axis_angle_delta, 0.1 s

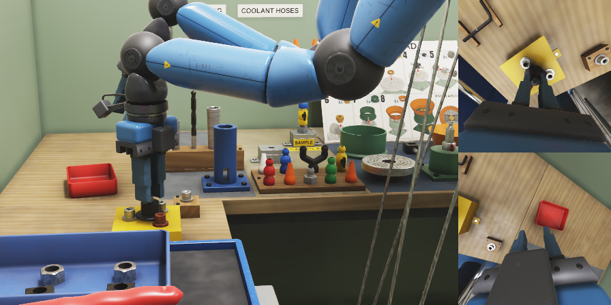R 531 -325 186, 40 -9 -91, 47 -83 29, 36. L 506 -83 100, 0 0 -100, -76 -65 0, 20. Base. Camera 576 906 438, -19 -94 -27, -98 20 0

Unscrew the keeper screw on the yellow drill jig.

right position: -0.1 0.0 0.0
left position: -0.1 0.0 0.1; rotation: 0.00 0.00 -1.00 10.5; gripper: 2.7
base: 0.0 0.0 0.0
